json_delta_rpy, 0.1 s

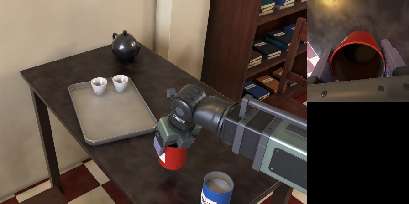R 540 91 856, 31 -7 -95, -24 -97 -1, 72. Camera 38 562 1482, 64 -51 -58, -61 -79 3

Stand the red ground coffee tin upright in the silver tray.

{"arm": {"position": {"x": 11.5, "y": -0.4, "z": -0.1}, "grip": 0.64}}
